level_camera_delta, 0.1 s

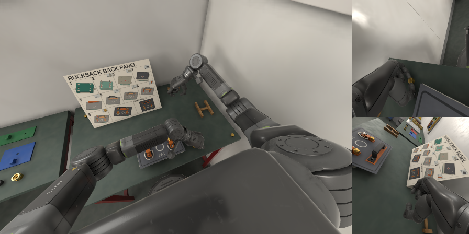R 9 507 507, 0 100 -1, -99 0 -14, 15, tips 17 26 106, 17 68 108, 6 43 74, -10 40 66, -22 39 60. L 101 616 240, 7 96 25, -95 0 30, 5, tips 18 -32 106, 19 -60 108, 6 -44 69, -9 -40 61, -21 -39 55. Base. Head -23 55. Camera 1464, 0 82 57, 100 0 0

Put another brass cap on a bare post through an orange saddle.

R500500500500500500499t500500500i500500500m500500500r500500500l500500500 L500499500500500500496t500498499i501504498m500500498r500499499l500499499 B500500500
